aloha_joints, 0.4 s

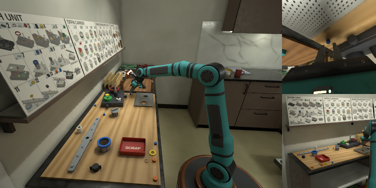R joints 45 13 93 13 44 -25, 676 -566 53, 46 -24 -86, 46 89 0, 25. Camera 574 646 579, 1 -91 -42, -100 -2 2
[0.787, 0.235, 1.618, 0.230, 0.775, -0.435, 0.23]

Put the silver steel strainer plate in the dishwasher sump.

[0.779, 0.272, 1.475, 0.070, 1.268, -0.508, 0.23]
